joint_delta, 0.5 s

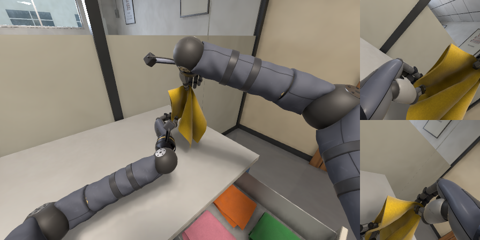R joints 111 26 -84 89 48 -90 73, 667 -115 1142, 42 -11 -90, 87 -23 44, 0, tips 17 45 122, 21 60 126, 4 60 125, -13 53 121, -28 55 109. L joints 61 12 -69 98 -24 -72 154, 659 -68 1017, 74 -67 -6, -67 -73 -14, 0, tips 17 -46 121, 22 -59 125, 4 -56 125, -13 -53 122, -28 -55 109. Torso joints 572. Base. Head -8 30. Camera 140 -13 1309, 86 -12 -50, -14 -99 0

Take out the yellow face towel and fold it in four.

R468553525495520597447501t502524487i499480492m501492496l500500500 L538523518544580470430500t502479489i498518493m500506497r500499500l500499500 B500500500 E501501
